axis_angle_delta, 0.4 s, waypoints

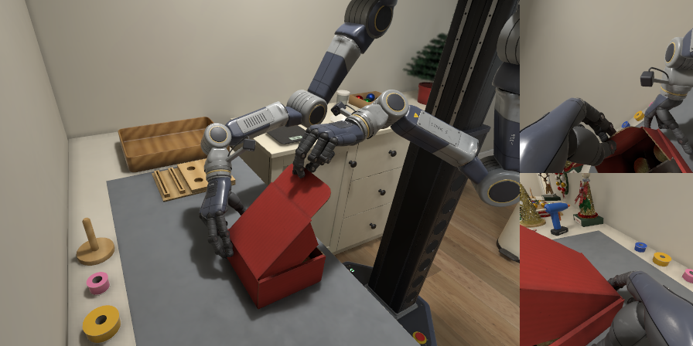R 581 6 54, -31 45 -84, 80 60 2, 96, tips 15 -12 123, 24 106 124, 6 106 125, -10 40 66, -22 39 59. L 459 54 218, 59 9 -80, -81 0 -59, 0, tips 15 -38 125, 24 -53 126, 6 -54 125, -10 -40 66, -21 -39 60. Base. Camera 812 503 545, -42 -75 -51, -88 48 3

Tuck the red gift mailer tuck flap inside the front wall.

right position: 0.0 0.0 0.0; thumb: 0.0 0.0 0.0; index: 0.0 0.0 0.0; middle: 0.0 0.0 0.0; ring: 0.0 0.0 0.0; little: 0.0 0.0 0.0
left position: -0.1 0.1 -0.2; rotation: -0.03 -1.00 0.04 12.0; gripper: 0.0; thumb: 0.1 -1.0 -0.4; index: -0.2 0.6 -0.2; middle: 0.0 0.3 -0.2; ring: 0.0 0.0 -0.3; little: 0.1 0.0 -0.3
base: 0.0 0.0 0.0
